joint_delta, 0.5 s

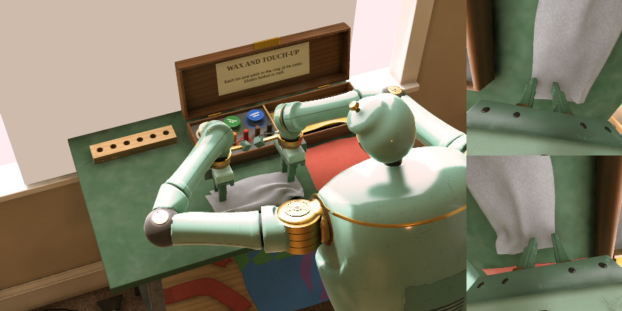R joints 109 -8 -85 83 128 -116 40, 464 123 815, -3 1 -100, 100 1 -3, 30. L joints 95 71 -69 123 133 -123 4, 465 325 814, -3 0 -100, -100 1 3, 30. Torso joints 130. Base. Camera -755 707 2272, 66 -23 -72, -34 -94 -2

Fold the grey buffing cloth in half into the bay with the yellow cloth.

R494499501487497500488492 L496494500490493502494491 B500500500
